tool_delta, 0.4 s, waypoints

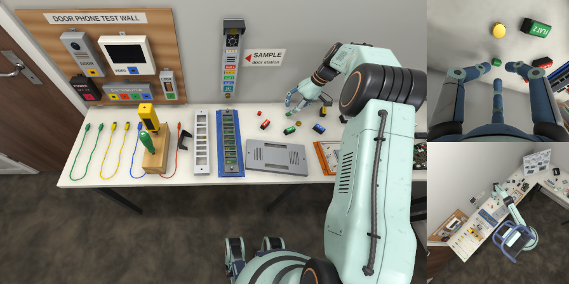R 349 633 562, -29 96 -3, -95 -29 -14, 31, tips 0 -23 146, 20 12 147, -20 12 147. Base. Camera 682, 0 85 52, 100 0 0

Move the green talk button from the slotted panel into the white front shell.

R502500523503502491501t500501500i500500500m500500500
